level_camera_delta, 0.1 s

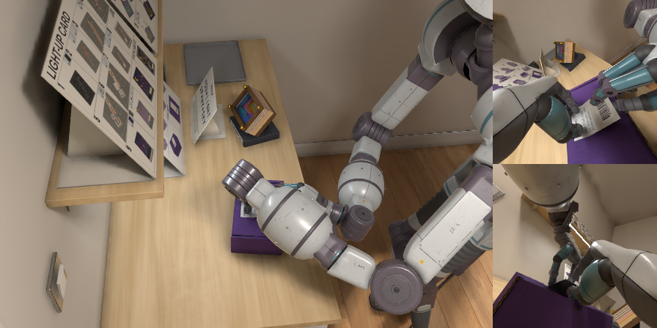R 91 1154 995, -88 38 27, -34 -92 19, 7, tips 22 38 153, 24 77 155, 9 54 92. L 9 1167 1001, 0 100 0, 9 0 -100, 25, tips 21 -35 153, 30 -80 155, 6 -81 154. Base. Camera 2063, 1 71 71, 100 -1 0

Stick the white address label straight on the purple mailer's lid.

R506500499500500500499t499501500i500499500m500500500 L500510499498500500504t500500500i500494501m500497502 B500500500
